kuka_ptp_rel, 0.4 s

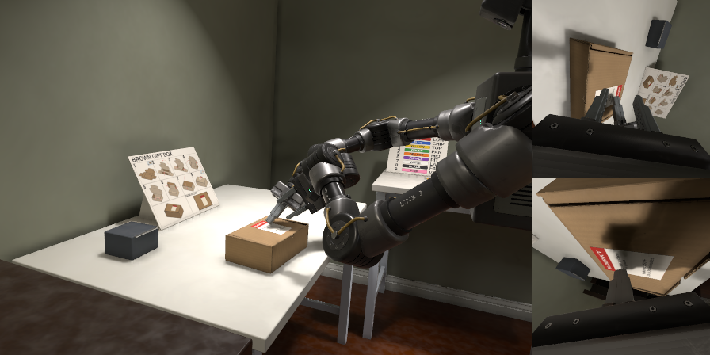R joints 78 34 -98 82 -30 -2 40, 673 -138 107, 41 55 -73, -89 9 -44, 0. L joints 43 -8 -41 95 -83 -98 29, 585 -50 182, 78 -9 -62, 62 -6 78, 44. Torso joints 754. Base. Camera 207 932 476, 41 -89 -19, -91 -42 4

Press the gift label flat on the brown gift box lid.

R: PTP_REL {A1 -1.12, A2 -0.07, A3 -0.12, A4 0.00, A5 0.94, A6 -0.77, A7 -0.62}
R: GRIP(0.3)
L: PTP_REL {A1 -0.63, A2 0.04, A3 1.17, A4 0.71, A5 0.05, A6 -0.26, A7 -1.33}
